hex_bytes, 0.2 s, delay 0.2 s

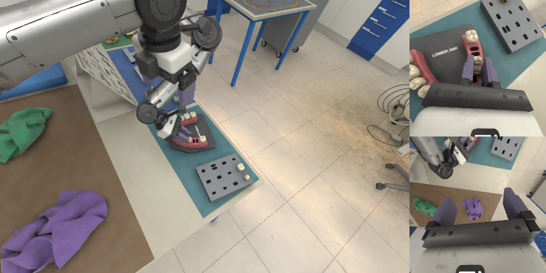R -43 276 318, 9 99 7, 80 -3 -60, 94. L 4 607 416, 81 57 -14, -17 0 -98, 18. Base. Camera 676, 11 82 57, 99 -13 0

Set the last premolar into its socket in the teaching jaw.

800800800800800800000800800800800800800AA6800800800
